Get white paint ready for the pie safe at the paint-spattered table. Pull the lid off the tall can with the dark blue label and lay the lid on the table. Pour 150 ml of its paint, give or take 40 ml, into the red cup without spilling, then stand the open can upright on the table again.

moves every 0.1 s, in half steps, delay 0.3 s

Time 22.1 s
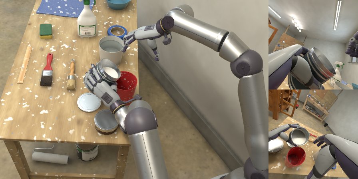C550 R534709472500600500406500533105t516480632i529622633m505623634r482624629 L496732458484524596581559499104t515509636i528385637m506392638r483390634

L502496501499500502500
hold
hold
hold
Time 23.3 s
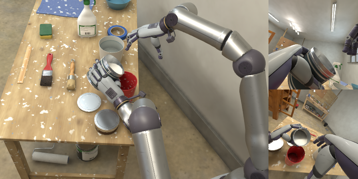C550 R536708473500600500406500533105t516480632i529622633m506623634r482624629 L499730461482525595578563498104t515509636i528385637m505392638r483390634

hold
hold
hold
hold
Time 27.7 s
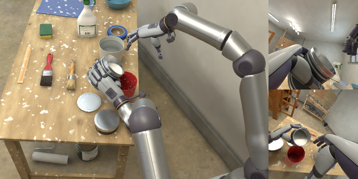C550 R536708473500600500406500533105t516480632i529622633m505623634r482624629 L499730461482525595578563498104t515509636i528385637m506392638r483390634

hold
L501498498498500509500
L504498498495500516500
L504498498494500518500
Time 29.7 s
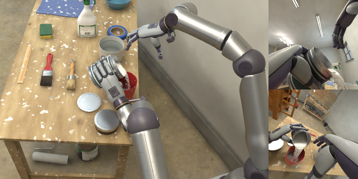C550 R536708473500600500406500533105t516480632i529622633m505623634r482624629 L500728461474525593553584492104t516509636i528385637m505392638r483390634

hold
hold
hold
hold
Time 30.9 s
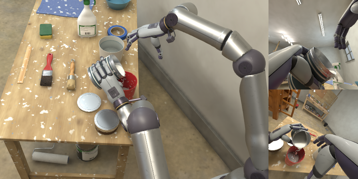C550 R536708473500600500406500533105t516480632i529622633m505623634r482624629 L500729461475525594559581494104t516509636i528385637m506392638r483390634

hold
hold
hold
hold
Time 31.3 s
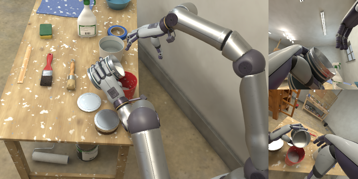C550 R536708473500600500406500533105t516480632i529622633m506623634r482624629 L500729461476525594562579494104t516509636i528385637m505392638r483390634

hold
hold
hold
hold
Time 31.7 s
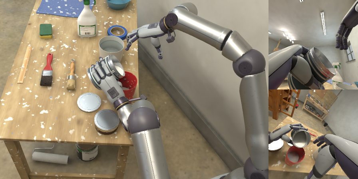C550 R536708473500600500406500533105t516480632i529622633m505623634r482624629 L500729461476526594562579494104t516509636i528385637m505392638r483390634

hold
hold
hold
hold
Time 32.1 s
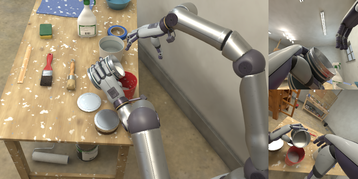C550 R536708473500600500406500533105t516480632i529622633m505623634r482624629 L500729461476526594562579494104t516509636i528385637m506392638r483390634

hold
hold
hold
hold
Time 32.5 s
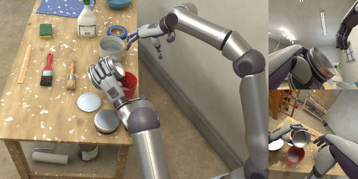C550 R536708473500600500406500533105t516480632i529622633m506623634r482624629 L500729461476526594562579494104t516509636i528385637m506392638r483390634

hold
hold
hold
hold
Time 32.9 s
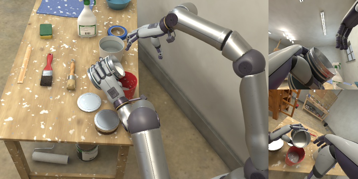C550 R536708473500600500406500533105t516480632i529622633m505623634r482624629 L500729461476526594562579494104t516509636i528385637m506392638r483390634

hold
hold
hold
hold
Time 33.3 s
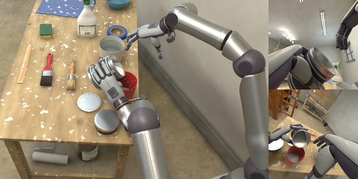C550 R536708473500600500406500533105t516480632i529622633m506623634r482624629 L500729461476526594562579494104t516509636i528385637m505392638r483390634

hold
hold
hold
hold
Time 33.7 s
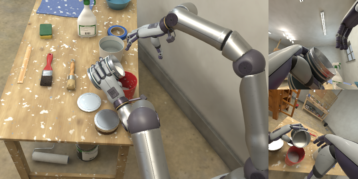C550 R536708473500600500406500533105t516480632i529622633m505623634r482624629 L500729461476526594562579494104t516509636i528385637m506392638r483390634

hold
hold
hold
hold
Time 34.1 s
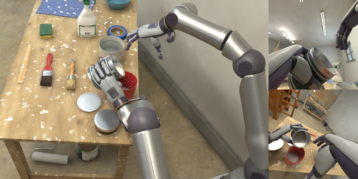C550 R536708473500600500406500533105t516480632i529622633m505624634r482624629 L500729461476526594562579494104t516509636i528385637m505392638r483390634

hold
hold
hold
hold
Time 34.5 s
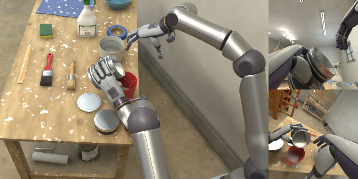C550 R536708473500600500406500533105t516480632i529622633m505624634r482624629 L500729461476526594562579494104t516509636i528385637m505392638r483390634

hold
hold
hold
hold
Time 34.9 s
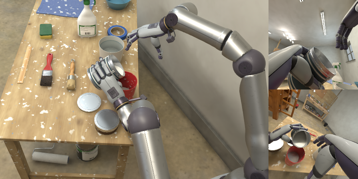C550 R536708473500600500406500533105t516480632i529622633m505623634r482624629 L500729461476526594562579494104t516509636i528385637m506392638r483390634

hold
hold
hold
hold
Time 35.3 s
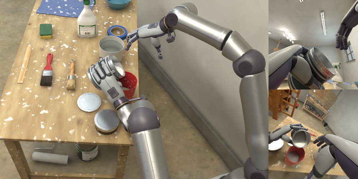C550 R536708473500600500406500533105t516480632i529622633m506623634r482624629 L500729461476526594562579494104t516509636i528385637m506392638r483390634

hold
hold
hold
hold
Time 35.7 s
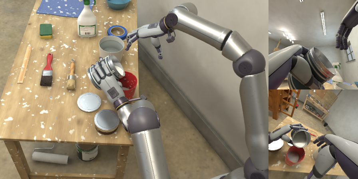C550 R536708473500600500406500533105t516480632i529622633m505623634r482624629 L500729461476526594562579494104t516509636i528385637m505392638r483390634

hold
hold
hold
hold
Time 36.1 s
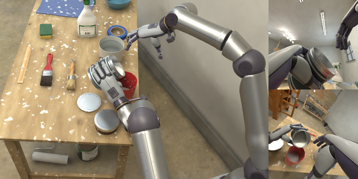C550 R536708473500600500406500533105t516480632i529622633m506623634r482624629 L500729461476526594562579494104t516509636i528385637m505392638r483390634

hold
hold
hold
hold
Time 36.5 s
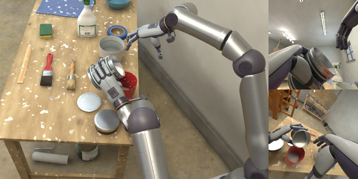C550 R536708473500600500406500533105t516480632i529622633m505624634r482624629 L500729461476526594562579494104t516509636i528385637m506392638r483390634

hold
hold
hold
hold
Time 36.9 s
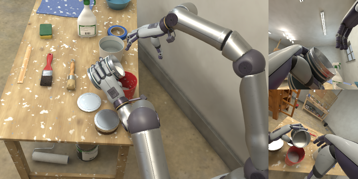C550 R536708473500600500406500533105t516480632i529622633m505623634r482624629 L500729461476526594562579494104t516509636i528385637m506392638r483390634

hold
hold
L498496499502500491500
L498494499505500484500
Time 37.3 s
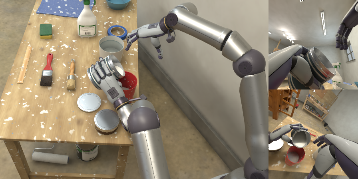C550 R536708473500600500406500533105t516480632i529622633m506623634r482624629 L500729461476526594562579494104t516509636i528385637m505392638r483390634

L498492499507500478500
L492492497505500474500
L482498491506500472500
L469508482507500470500
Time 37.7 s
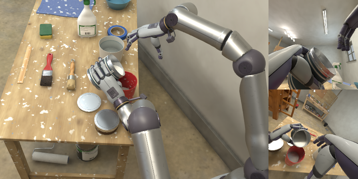C550 R536708473500600500406500533105t516480632i529622633m506624634r482624629 L499729461479525594568573496104t516509636i528385637m505392638r483390634

L451520472505500469500
L436526465507500470500
L424536459507500470500
L420538456505502474500
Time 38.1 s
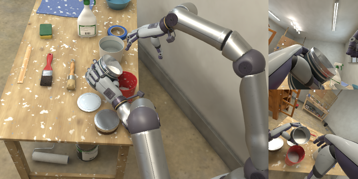C550 R536708473500600500406500533105t516480632i529622633m505623634r482624629 L496730459483525595581559499104t516509636i528385637m505392638r483390634

L422538455505502476500
L420538453506500475500
L423538456506500475500
L422538455505500476500
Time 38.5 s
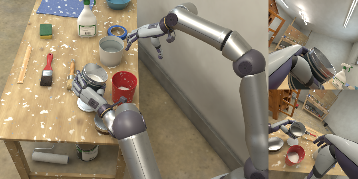C550 R536708473500600500406500533105t516480632i529622633m505623634r482624629 L478738450490523597593537501104t515509636i528385637m505392638r483390634

L425538457505500476500
L431532462504500478500
L442528467503500482500
L451526472503500485500
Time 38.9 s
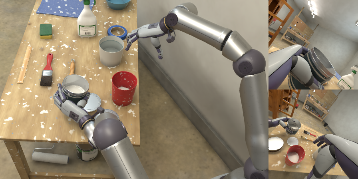C550 R536708473500600500406500533105t516480632i529622633m505623634r482624629 L461747440495519598598519502103t515509636i528385637m506392638r483390634

L467526481501500488500
L476524485502500491500
L487522490
L490524493500498497500
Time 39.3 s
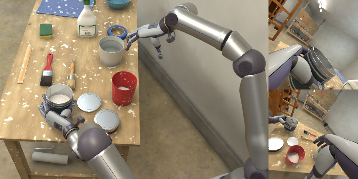C550 R536708473500600500406500533105t516480632i529622633m505623634r482624629 L451753434497517599600506501103t515509636i528385637m505392638r483389634

L494524498
L496522499501500498500
L498522499
L500518497
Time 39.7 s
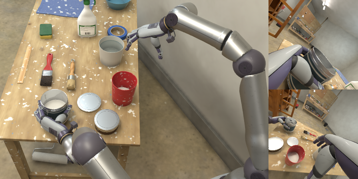C550 R536708473500600500406500533105t516480632i529622633m506623634r482624629 L447758431498516599600502502103t514508636i528385637m506392638r483389634

L498510499
L500504500
Lt500459503i498524505r500505501
hold
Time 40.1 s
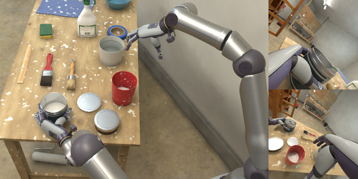C550 R536708473500600500406500533105t516480632i529622633m506624634r482624629 L446763431498515599600501502104t515509636i528385637m506392638r483390634

hold
hold
Lt499459503i498525505
hold
